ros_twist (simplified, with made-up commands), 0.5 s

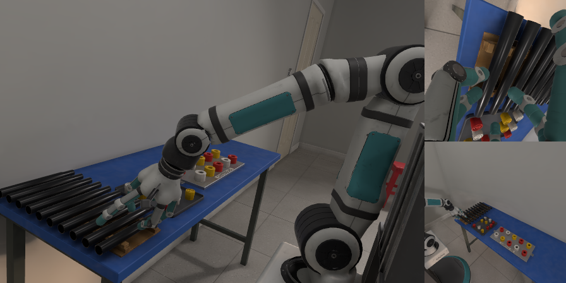R 458 121 87, 43 0 -90, 75 -57 35, 76, tips 0 -27 147, 97 -32 140, 16 21 147, -50 68 147, -26 -9 147. Base. Camera 46 652 475, 42 -87 -26, -87 -47 17

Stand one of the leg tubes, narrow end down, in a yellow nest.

twist: {linear: {x: 0.000, y: 0.000, z: -0.009}, angular: {x: 0.00, y: 0.00, z: 0.00}}
gripper: {position: 0.076}
thumb: {thumb_x: 0.000, thumb_y: 0.000, thumb_z: 0.000}
index: {index_x: 0.000, index_y: 0.000, index_z: 0.000}
middle: {middle_x: 0.000, middle_y: 0.000, middle_z: 0.000}
ring: {ring_x: 0.000, ring_y: 0.000, ring_z: 0.000}
little: {little_x: 0.000, little_y: 0.000, little_z: 0.000}
cmd_vel: {linear: {x: 0.000, y: 0.000}, angular: {z: 0.000}}
